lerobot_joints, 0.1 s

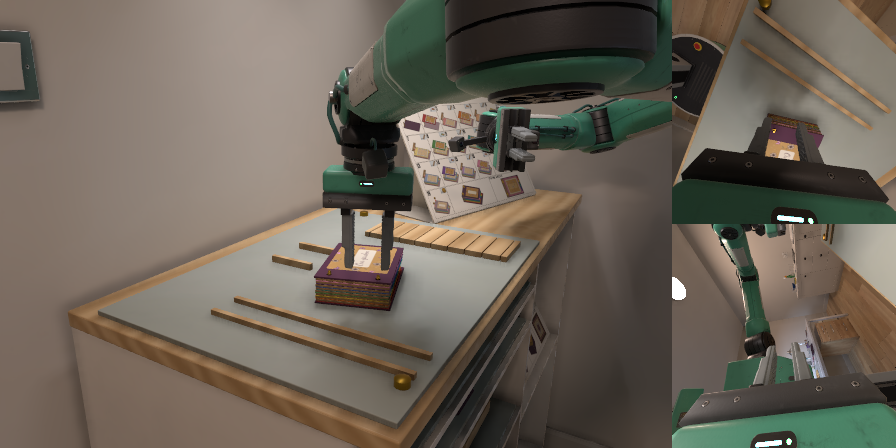R joints 62 35 -78 112 -26 52 5, 375 60 205, -58 81 0, 0 0 -100, 22. L joints 110 75 -119 121 89 -79 -17, 463 392 89, 0 0 -100, 88 47 0, 37. Torso joints 639. Base. Camera 94 936 335, 59 -76 -29, -79 -61 0
{"right_j1.pos": 62.4, "right_j2.pos": 34.6, "right_j3.pos": -77.9, "right_j4.pos": 112.1, "right_j5.pos": -26.0, "right_j6.pos": 51.6, "right_j7.pos": 5.4, "right_grip.pos": 20, "left_j1.pos": 109.5, "left_j2.pos": 75.0, "left_j3.pos": -118.8, "left_j4.pos": 120.9, "left_j5.pos": 89.0, "left_j6.pos": -79.0, "left_j7.pos": -17.3, "left_grip.pos": 33, "t1.pos": 639.3, "forward.pos": 0.0, "left.pos": 0.0, "turn_left.pos": 0.0}

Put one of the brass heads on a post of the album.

{"right_j1.pos": 62.4, "right_j2.pos": 34.5, "right_j3.pos": -77.9, "right_j4.pos": 111.9, "right_j5.pos": -26.0, "right_j6.pos": 51.7, "right_j7.pos": 5.4, "right_grip.pos": 20, "left_j1.pos": 110.5, "left_j2.pos": 83.7, "left_j3.pos": -118.3, "left_j4.pos": 124.3, "left_j5.pos": 87.2, "left_j6.pos": -82.8, "left_j7.pos": -17.9, "left_grip.pos": 28, "t1.pos": 639.3, "forward.pos": 0.0, "left.pos": -0.2, "turn_left.pos": 0.0}
